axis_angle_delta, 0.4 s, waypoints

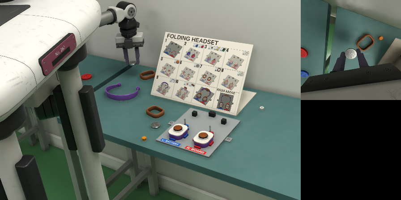R 887 -3 813, 0 1 -100, 18 -98 -1, 34. Base. Camera -642 -601 1546, 82 29 -49, 27 -96 -10

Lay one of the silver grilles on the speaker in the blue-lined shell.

position: -13.8 -6.8 0.7; rotation: -0.46 0.89 -0.06 0.5; gripper: 3.1
base: 0.0 0.0 0.0
